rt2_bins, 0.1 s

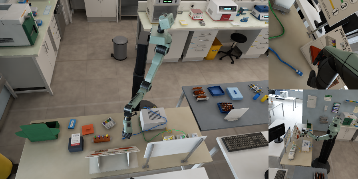R -146 -739 94, -33 -16 -93, 45 -90 0, 11, tips 22 35 129, 23 78 130, 8 53 89, -13 48 80. Base. Camera -34 -1465 1571, -6 66 -75, 99 16 6

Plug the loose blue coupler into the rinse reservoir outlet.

0 128 128 125 128 128 128 231 128 128 128 128 128 128 128 128 128 128 128 128 128 128 128
